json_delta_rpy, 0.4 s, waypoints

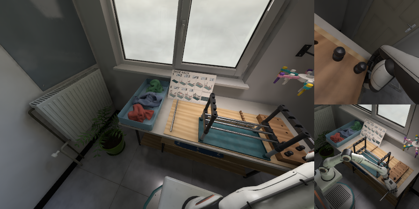R 464 -645 6, 0 0 -100, 0 -100 0, 8, tips 24 45 154, 25 88 156, 9 61 106, -14 57 94, -31 55 85. Base. Camera 20 178 731, 70 22 -68, 29 -96 0

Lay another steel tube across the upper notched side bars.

{"arm": {"position": {"x": -0.2, "y": 0.5, "z": -2.2}, "rotation": {"roll": 0.1, "pitch": 0.1, "yaw": 0.6}, "grip": 0.05, "thumb": {"thumb_x": 0.0, "thumb_y": 2.9, "thumb_z": 0.0}, "index": {"index_x": -0.2, "index_y": -1.0, "index_z": 1.2}, "middle": {"middle_x": 0.1, "middle_y": 0.5, "middle_z": 0.2}, "ring": {"ring_x": -0.1, "ring_y": 0.1, "ring_z": 0.3}, "little": {"little_x": 0.4, "little_y": 0.1, "little_z": 0.6}}, "base": {"forward": 0.0, "left": -0.2, "turn_left": 0.0}}
